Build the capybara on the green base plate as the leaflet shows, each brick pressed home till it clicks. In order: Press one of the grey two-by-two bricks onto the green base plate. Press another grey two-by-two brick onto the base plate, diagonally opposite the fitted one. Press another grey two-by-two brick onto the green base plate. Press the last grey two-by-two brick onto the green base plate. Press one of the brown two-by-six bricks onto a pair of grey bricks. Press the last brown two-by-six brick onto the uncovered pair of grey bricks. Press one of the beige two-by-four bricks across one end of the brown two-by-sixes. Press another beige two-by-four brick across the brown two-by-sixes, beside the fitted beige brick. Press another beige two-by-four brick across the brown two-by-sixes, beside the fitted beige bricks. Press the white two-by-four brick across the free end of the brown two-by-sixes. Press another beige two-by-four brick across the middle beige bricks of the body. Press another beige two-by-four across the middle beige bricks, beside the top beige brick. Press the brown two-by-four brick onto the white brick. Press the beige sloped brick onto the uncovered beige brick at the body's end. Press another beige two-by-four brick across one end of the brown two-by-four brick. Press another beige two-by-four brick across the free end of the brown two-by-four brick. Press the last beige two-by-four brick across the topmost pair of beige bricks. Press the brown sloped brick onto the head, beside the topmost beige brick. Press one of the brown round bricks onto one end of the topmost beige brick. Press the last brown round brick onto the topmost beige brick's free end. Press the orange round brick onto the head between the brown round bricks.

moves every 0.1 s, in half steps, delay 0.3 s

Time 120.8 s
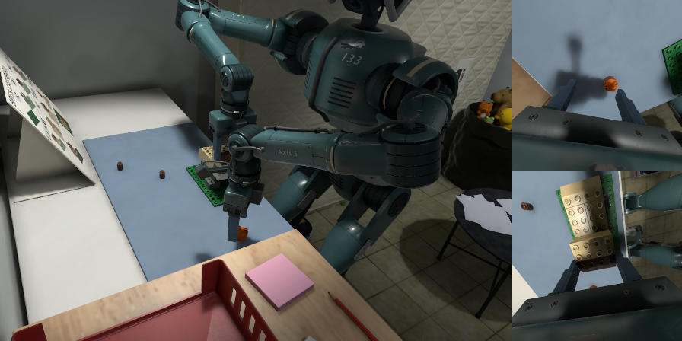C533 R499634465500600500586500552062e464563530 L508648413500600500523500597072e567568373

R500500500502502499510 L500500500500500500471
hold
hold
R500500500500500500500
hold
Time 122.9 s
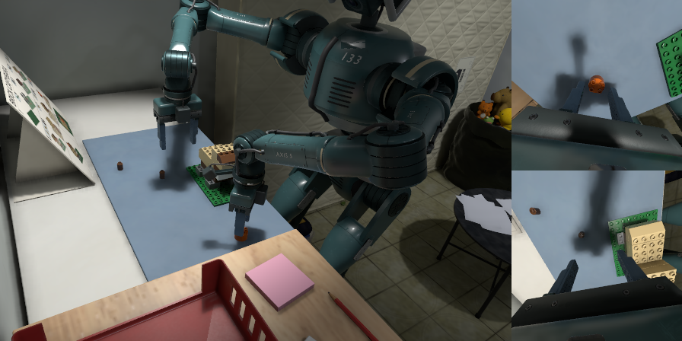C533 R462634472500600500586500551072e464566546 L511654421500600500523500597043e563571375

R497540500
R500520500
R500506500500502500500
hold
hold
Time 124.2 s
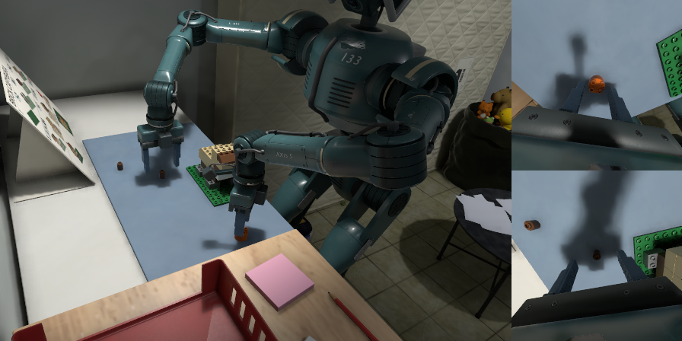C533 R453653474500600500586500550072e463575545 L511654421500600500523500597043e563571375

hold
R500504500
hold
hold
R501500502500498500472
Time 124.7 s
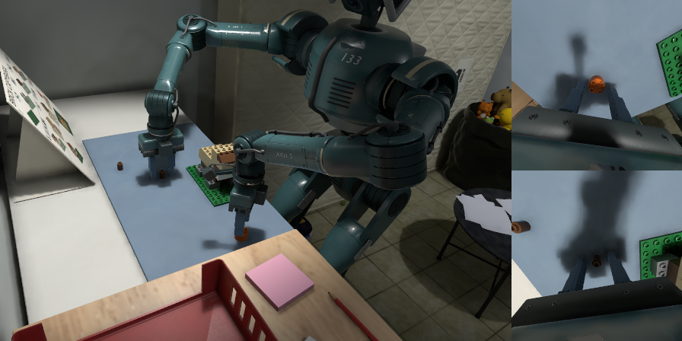C533 R453659474500600500587500550036e463578544 L511654421500600500523500597043e563571375

hold
R500500500500500500500
hold
R500498500
R500486500
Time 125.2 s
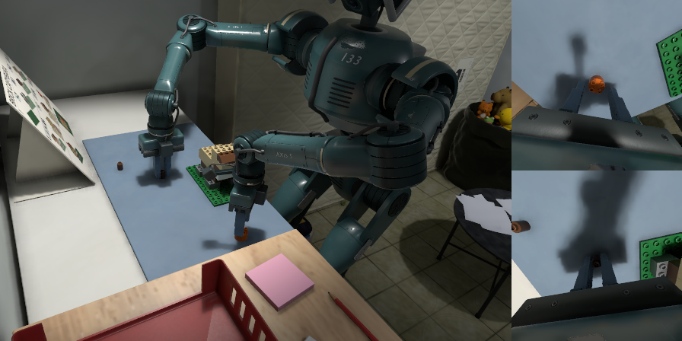C533 R453659474500600499586501551015e463578544 L511654421500600500523500597043e563571375

R502470499
R510446497
R520428497
R536422497e502458509
R550426496502500499500e502458503
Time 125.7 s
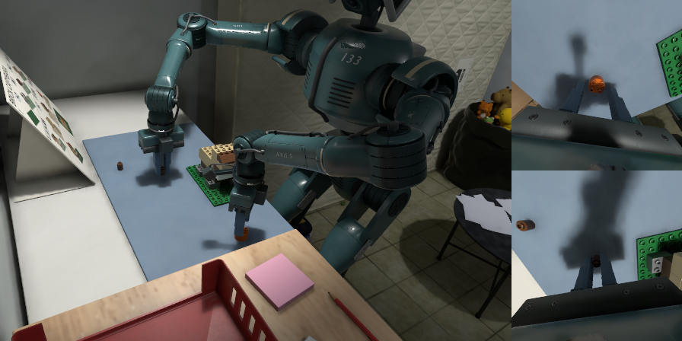C533 R453655473500600500586500551014e463577544 L511654421500600500523500597043e563571375

R559432494
R563436493
R568440493
R569442491
R572448492
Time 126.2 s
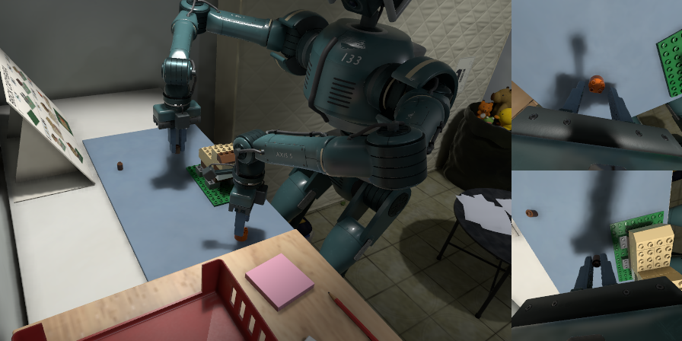C533 R465635472500600500586500551014e463567546 L511654421500600500523500597043e563571375

R573454493
R560474496
R543494497
R523508497
R509512498500498500500e501498492
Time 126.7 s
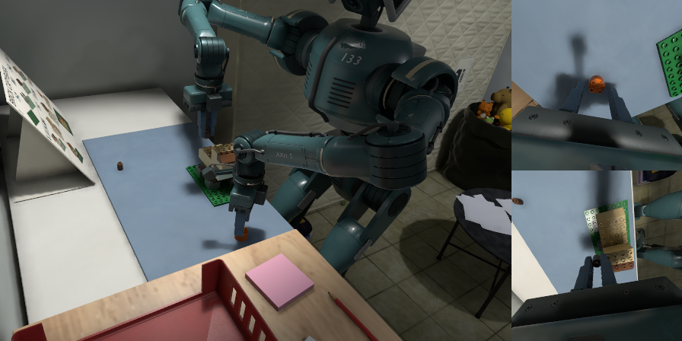C533 R485621470500600500586500551014e464559543 L511654421500600500523500597043e563571375

hold
hold
hold
hold
hold
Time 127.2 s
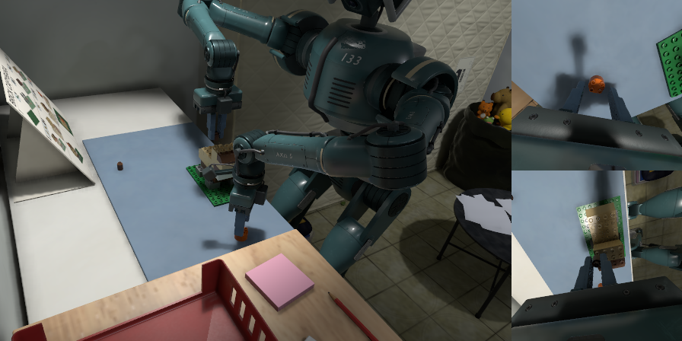C533 R489622470500600500586500551014e465558540 L511654421500600500523500597043e563571375

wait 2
R502512499
R503524498
R504526499
R503520500
R500514500
R500514500
R500516500
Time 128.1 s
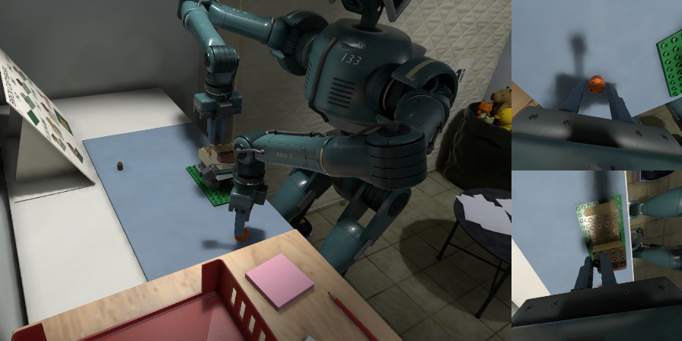C533 R489626470500600500586500551014e464560540 L511654421500600500523500597043e563571375

R500518500
R500518500
R500520500
R500512500
R500502500
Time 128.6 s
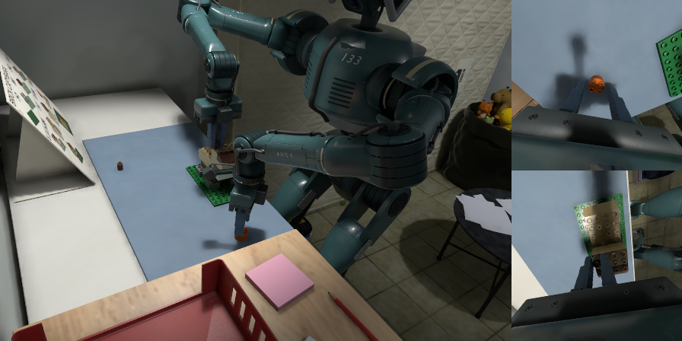C533 R490629470500600500586500551014e464561539 L511654421500600500523500597043e563571375

R500500500
hold
hold
hold
R500500500500500500513
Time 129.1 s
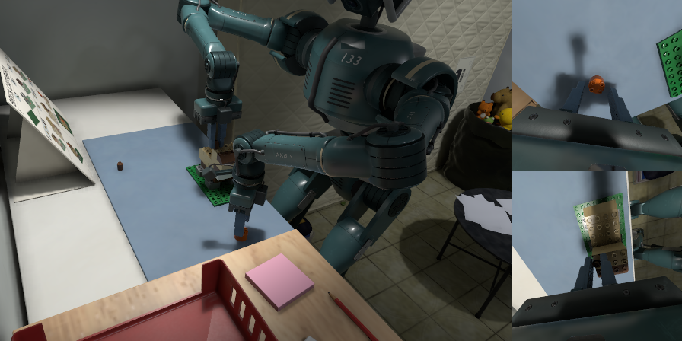C533 R490629470500600500586500551014e464561539 L511654421500600500523500597043e563571375

hold
hold
hold
R500498500
R500486500
R497472500
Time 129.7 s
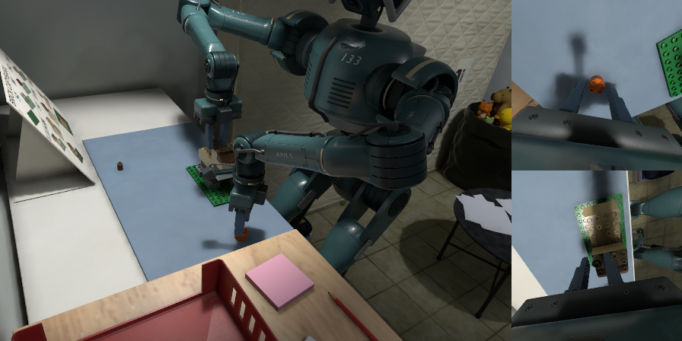C533 R490629470500600500586500551027e464561539 L511654421500600500523500597043e563571375

R477460503
R451456505
R417476511
R393506516e500508533
R380528518
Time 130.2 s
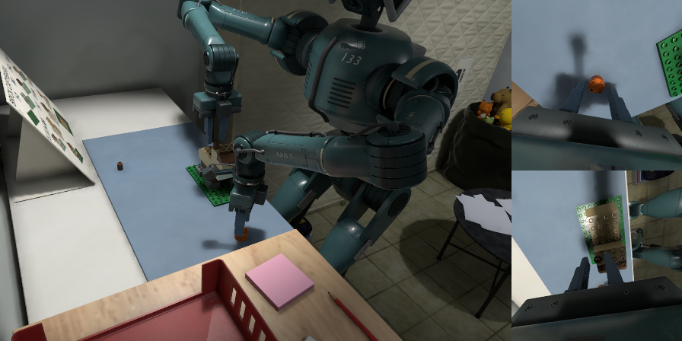C533 R489625470500600500586500552027e464559541 L511654421500600500523500597043e563571375

R381538517
R383546516
R384548515500502500500
R387552515
R391558514
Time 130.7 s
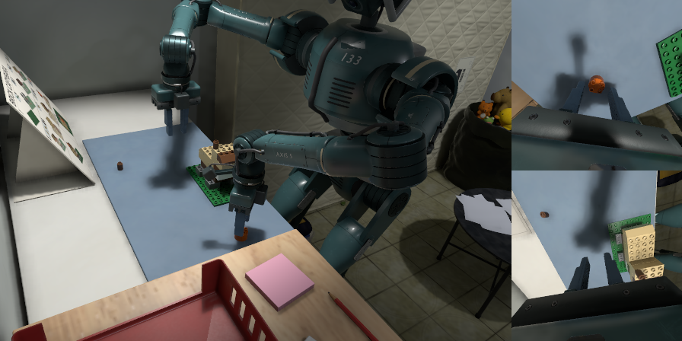C533 R460625474500600500586500551027e464562549 L511654421500600500523500597043e563571375

R399564513
R415568511
R444566506
R470560501
R489540499
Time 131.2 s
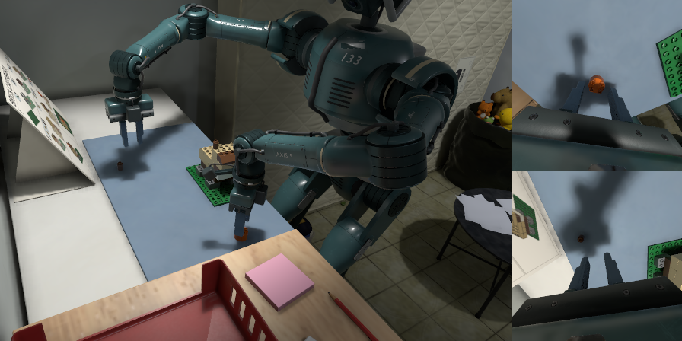C533 R430640478501600500586499551027e463572544 L511654421500600500523500597043e563571375

R497522500
hold
hold
hold
hold
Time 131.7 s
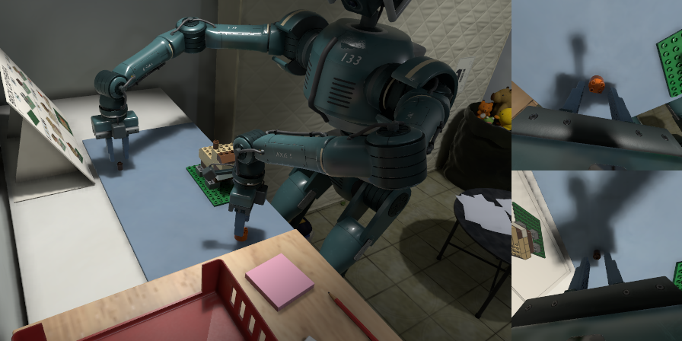C533 R422652479500600500586500551027e463579539 L511654421500600500523500597043e563571375

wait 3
R500516500
R502530499
R502534499
R500526500
R500514500
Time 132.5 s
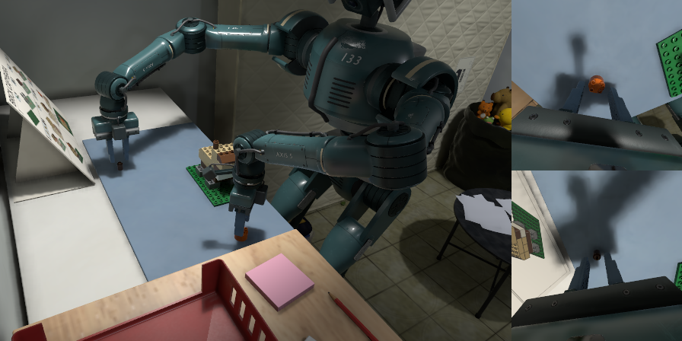C533 R422654479500600500586500551027e463579539 L511654421500600500523500597043e563571375

hold
hold
hold
R500500500500500500473
hold
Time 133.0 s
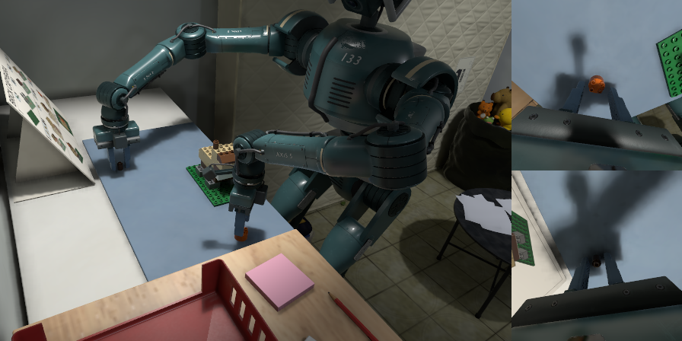C533 R422659479500600500586500551027e463582538 L511654421500600500523500597043e563571375

hold
hold
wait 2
R500492500
R500480500
R508460501e498472514
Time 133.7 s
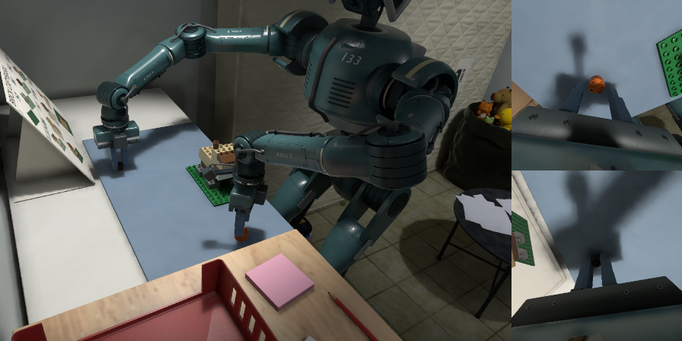C533 R422659479500600500586500551014e463582538 L511654421500600500523500597043e563571375

R526440500e498462527
R550430496e498458537
R576432496e503454543
R594438497
R604446497
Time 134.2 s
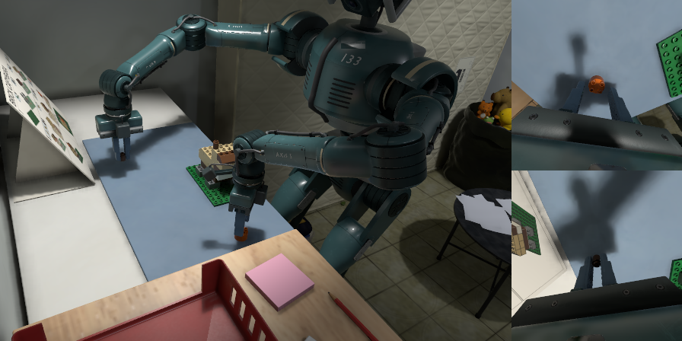C533 R426649479499600500586501551014e463577541 L511654421500600500523500597043e563571375

R606450496
R609452496
R609456496
R610458495
R610460495
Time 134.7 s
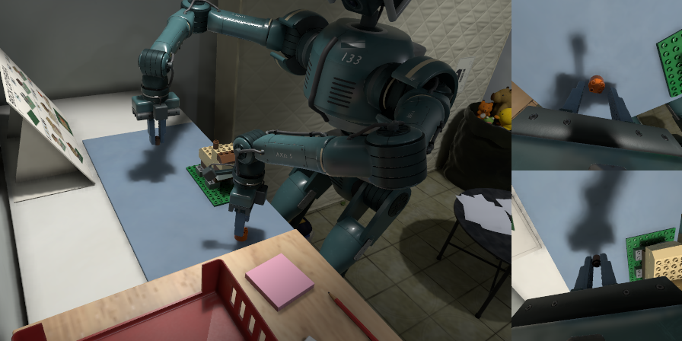C533 R449635478499600500586501551014e464567551 L511654421500600500523500597043e563571375

R610462495e502472483
R608468494e503466475
R600474495e502472468
R586486496
R563500496
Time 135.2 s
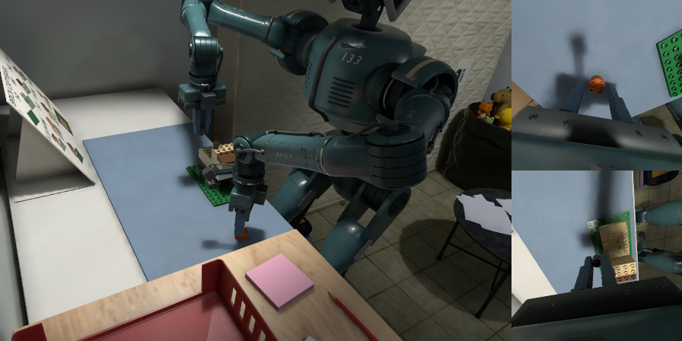C533 R482623477500600500586500551014e465561550 L511654421500600500523500597043e563570375

R537508499
R517512499
R504512499
hold
hold
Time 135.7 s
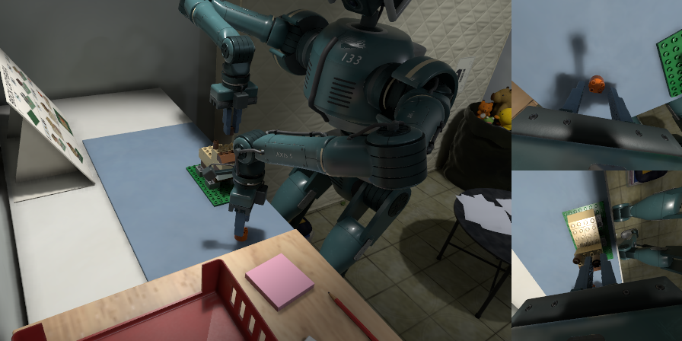C533 R499621476500600501586499551014e465556543 L511654421500600500523500597043e563570375

hold
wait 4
R502512499 L500516500
R504522499501500502500 L500530500
R504524499 L500532500500502500500
R503518500 L500524500
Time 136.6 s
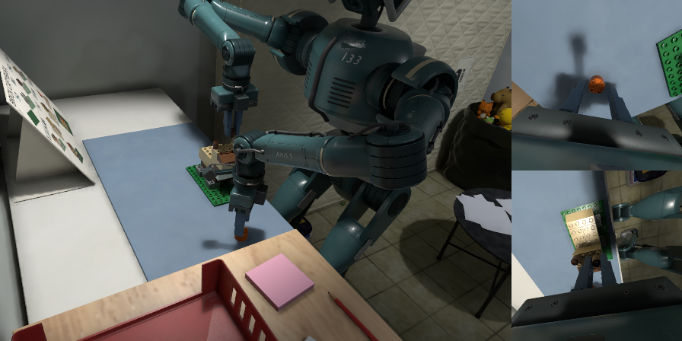C533 R499623476501600501586499551014e465557542 L511654421500600500523500597043e563570375

R501516502 L500514500
R500514500
R500514500
R500516500
R500518500
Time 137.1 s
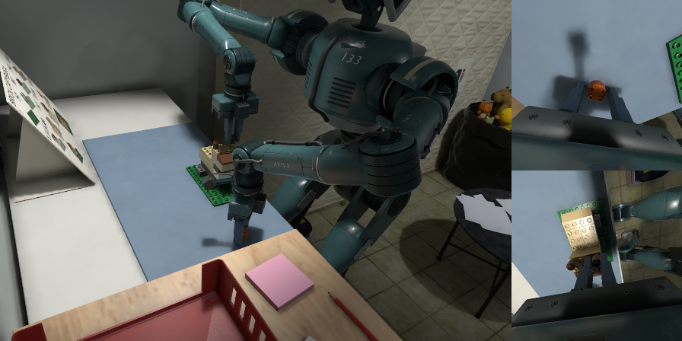C533 R500628476500600501586499551014e464560540 L511661421500600500523500597043e562574376

R500518500500500500500
R500510500
R500500500
hold
R500498500
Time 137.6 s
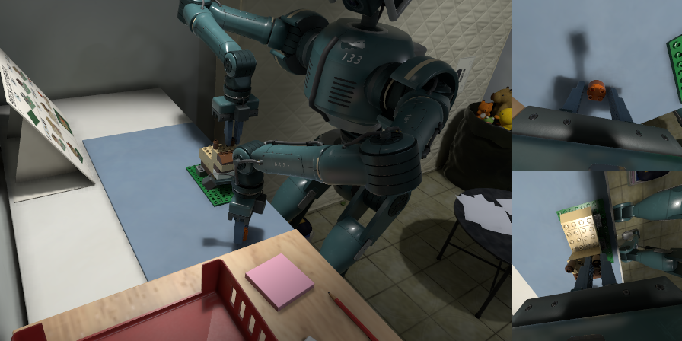C533 R500629476499600501586500551014e464560540 L511661421500600500523500597043e562574376

hold
hold
R500498500500500500510 L500500500500500500460
L500500500500500500460
L500500500500500500461
hold
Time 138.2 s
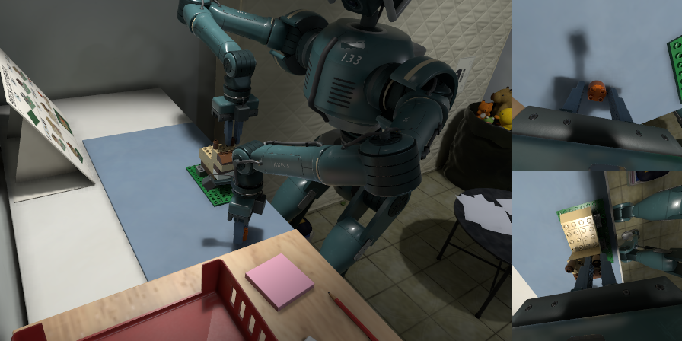C533 R500629476500600501586500551014e464561540 L511661421500600500523500597043e562574376

hold
hold
R500494500 L500494500500498500500
R500480500 L500480500500494500500
R488466504 L499458506500488500500
R467456516 L497436515500478500500e500462503
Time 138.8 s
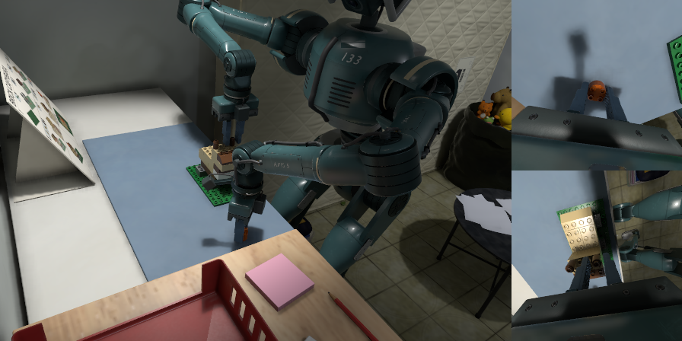C533 R500629476500600501586500551024e464560540 L511661421500600500523500597030e562574376

R444458529e509484559 L491422530500472500500
R427470537e508492572 L485422550500470500500
R421484539e509504569 L481430563500470500500
R417492540500500500500e511512565 L478440573500470500500
R417494540 L476444580500470500500
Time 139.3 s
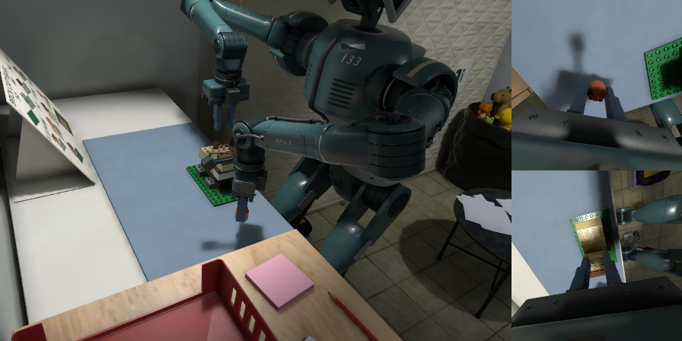C533 R491619480500600501586500551024e465557548 L509645425500600500506500600030e562567376

R418496541500500500500 L476450583502470499500
R421498539 L476454583502470499500
R424502536 L475456585500470500500
R441508529 L475460588500470500500
R462512520 L475468588501470502500
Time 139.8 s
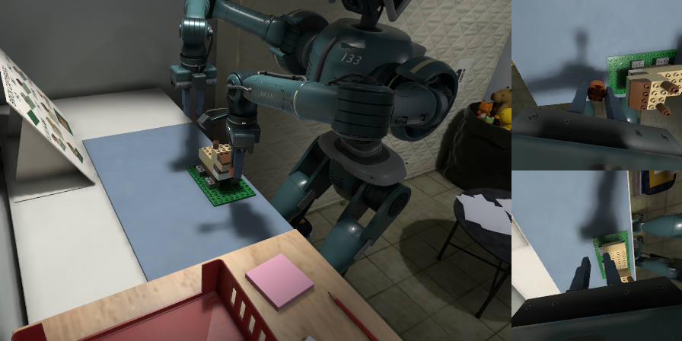C533 R469617491500600500586500551024e468560565 L503630446500600500477500597030e550558387

R482510509 L478480576501472502500
R494504502 L483494556501478502500e473490549
L489506534500484500500
R500500500 L494512515
L498512504
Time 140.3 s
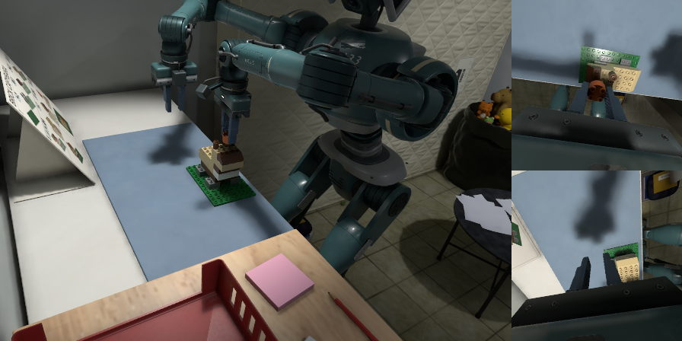C533 R458619497500600500586500551024e470563571 L497622466500600500454500589030e537554404

hold
hold
hold
hold
hold
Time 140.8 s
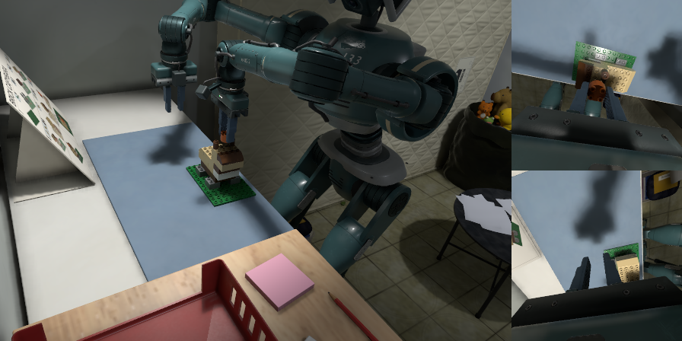C533 R458619497500600500586500551024e470563571 L496624471500600500448500585030e534554409

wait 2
L500512500501500502500
L498524501501502502500
L498524501
L498518501
L498516501
L498514501
L500514500
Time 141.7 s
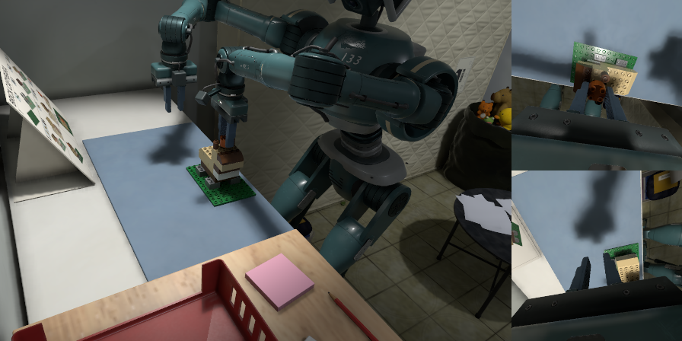C533 R458619497500600500586500551024e470563571 L496628471499600500449500586030e534556408

L500518500
L500522500
L500520500
L500512500
L500502500
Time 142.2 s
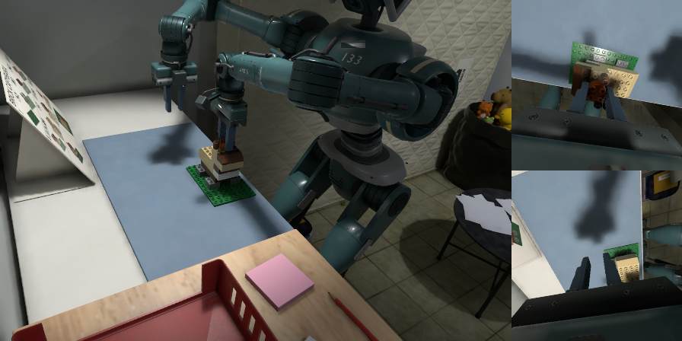C533 R458619497499600500586500551024e470563571 L496630471499600500449499586030e533557409

L500500500
hold
hold
hold
R500500500500500500540 L500500500500500500540
R500500500500500500540 L500500500500500500540
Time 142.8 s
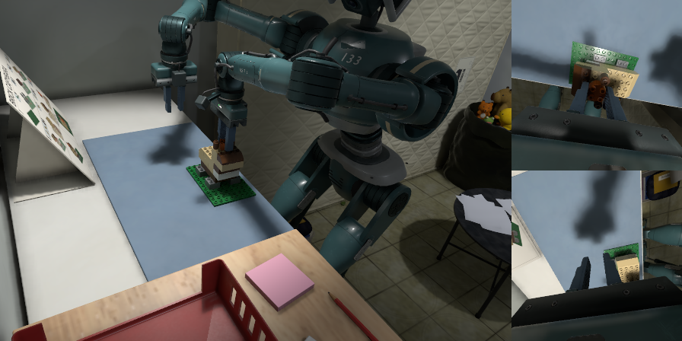C533 R458619497500600500586500551024e470563571 L496630471499600500449499586030e533558409

R500500500500500500540 L500500500500500500540
R500500500500500500540 L500500500500500500536
R500500500500500500535
hold
hold
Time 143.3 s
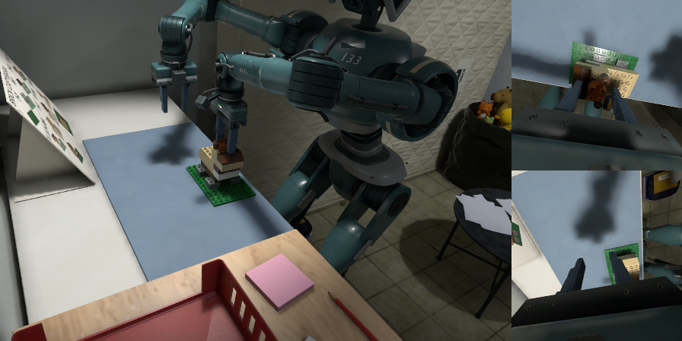C533 R458619497500600500586500551049e470563571 L496630471499600500449499586058e533558409

hold
L500498500
L500486500
L502472496
L514458482e518474481
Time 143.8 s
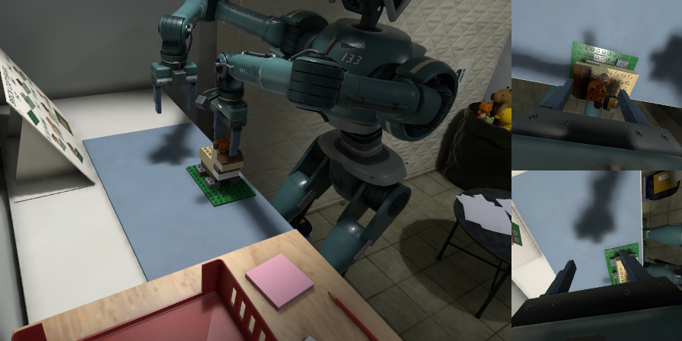C533 R458619497500600500586500551080e470563571 L496630471499600500449499586080e533557409

L526452465e531466465
L537462450e540472451
L544478440e547484440
L548488435e551492439
L549492433500500497500e556496441
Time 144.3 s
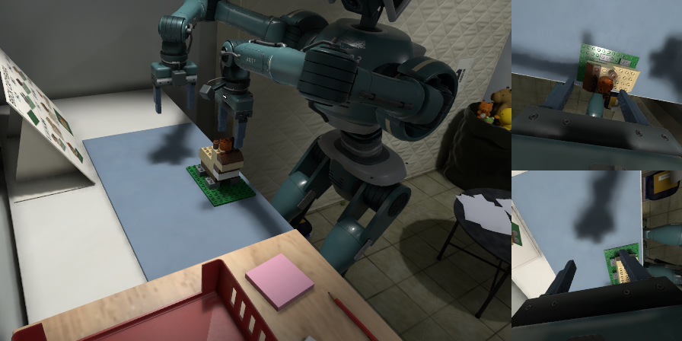C533 R458619497500600500586500551080e470563571 L499621466499600500449499586080e537552405

R500500500 L548496435e558498444
L543502438
L532508457
L519512475
L508510491
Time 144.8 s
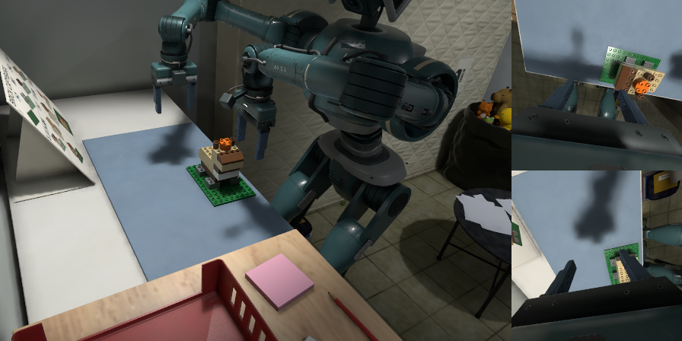C533 R458619497500600500586500551080e470563571 L512618449500600501449499586080e552550388

hold
hold
hold
hold
hold
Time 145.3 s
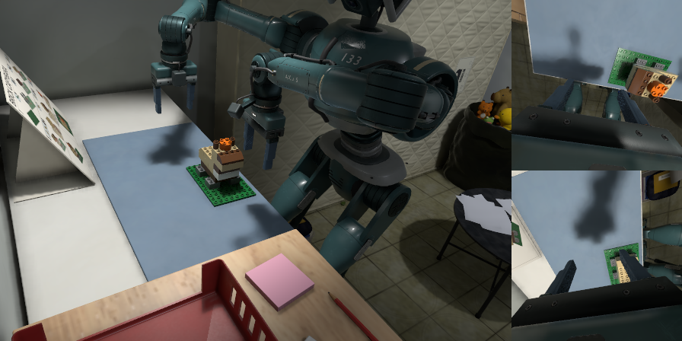C533 R458619497500600500586500551080e470563571 L516620444500600501449499586080e558551383

hold
hold
hold
hold
hold
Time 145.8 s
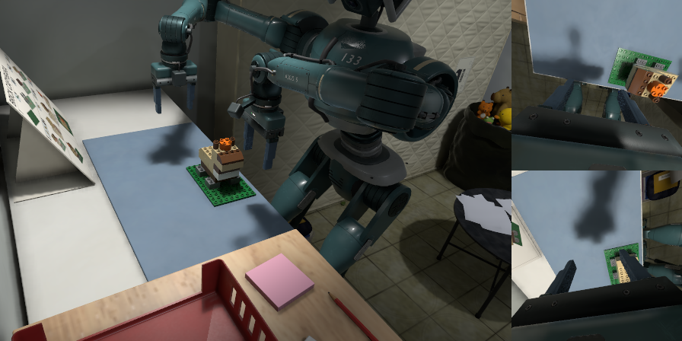C533 R458619497500600500586500551080e470563571 L516620444500600501449500586080e558551383

done
